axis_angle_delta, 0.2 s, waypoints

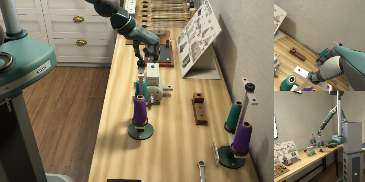R 435 330 329, -5 12 -99, 88 48 1, 16, tips 26 27 124, 15 73 126, 7 43 75. Base. Camera 914 -402 848, -46 65 -60, 82 58 0

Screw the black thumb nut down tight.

position: -0.7 -1.0 -0.6; rotation: -0.80 0.21 0.57 1.0; gripper: 5.1; thumb: -3.2 -3.6 -0.5; index: 0.0 0.0 0.0; middle: 0.0 0.0 -0.1
base: 0.0 0.0 -0.1
